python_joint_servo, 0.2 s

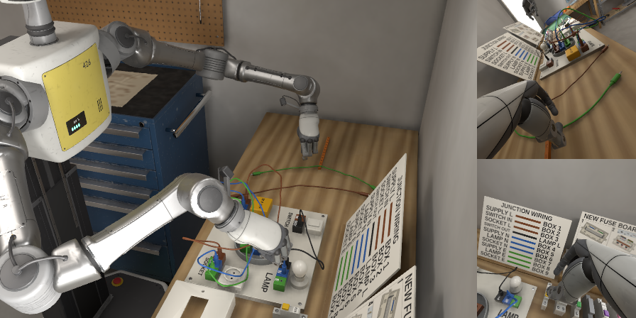R joints 44 50 -41 110 45 -69 68, 702 -184 230, 2 36 -93, 100 -5 0, 14, tips 15 29 134, 16 72 136, 7 47 80, -11 43 71. L joints 30 58 -26 72 98 -71 -69, 618 474 41, 0 0 -100, -35 94 0, 7, tips 17 -34 122, 19 -67 124, 6 -47 80, -11 -43 72. Torso joints 800. Base. Camera 912 -895 966, -30 77 -56, 94 35 -3
right.servo_j([0.774, 0.870, -0.717, 1.923, 0.780, -1.199, 1.192])
right.gripper.move(0.014)
right.move_thumb(0.015, 0.029, 0.134)
right.move_index(0.016, 0.072, 0.136)
right.move_middle(0.007, 0.047, 0.080)
right.move_ring(-0.011, 0.043, 0.071)
left.servo_j([0.524, 1.006, -0.461, 1.265, 1.708, -1.246, -1.206])
left.gripper.move(0.007)
left.move_thumb(0.017, -0.034, 0.122)
left.move_index(0.019, -0.067, 0.124)
left.move_middle(0.006, -0.047, 0.080)
left.move_ring(-0.011, -0.043, 0.072)
torso.move(0.800)
base.move(0.000, 0.000, 0.000)

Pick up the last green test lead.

right.move_thumb(0.015, 0.030, 0.134)
left.servo_j([0.503, 0.977, -0.469, 1.252, 1.690, -1.219, -1.225])
left.gripper.move(0.006)
left.move_index(0.018, -0.067, 0.124)
left.move_middle(0.006, -0.047, 0.081)
